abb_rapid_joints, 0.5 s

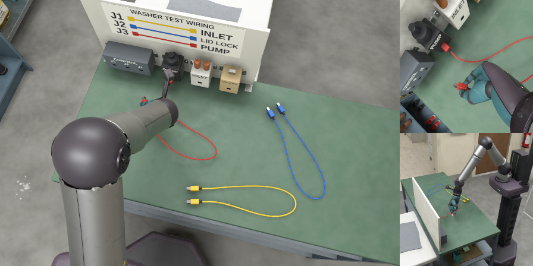R joints -6 44 -5 102 61 23 33, 594 116 92, 21 81 -55, 31 -59 -75, 3, tips 16 34 124, 16 59 126, 7 45 62, -10 44 56, -22 42 51. Torso joints 807. Base. Camera 216 -147 987, 34 8 -94, 23 -97 0
MoveAbsJ [-6.1,44.1,-5.4,101.7,61.1,22.7,33.4], vmax, fine, tool0;
g_MoveTo 3.2;
Set_thumb [16.2,33.9,124.1];
Set_index [15.7,58.9,125.5];
Set_middle [6.6,45.3,62.5];
Set_ring [-10.4,43.5,55.8];
Set_little [-22.0,42.2,50.7];
Set_torso [807.4];
Set_base [0.0,0.0,0.0];

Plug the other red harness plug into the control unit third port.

MoveAbsJ [-0.6,50.7,-0.1,95.0,70.9,31.1,42.2], vmax, fine, tool0;
g_MoveTo 0.0;
Set_thumb [17.5,44.7,121.1];
Set_index [17.7,48.3,122.5];
Set_middle [6.5,45.3,63.2];
Set_ring [-10.8,43.0,56.2];
Set_little [-21.5,42.0,51.2];
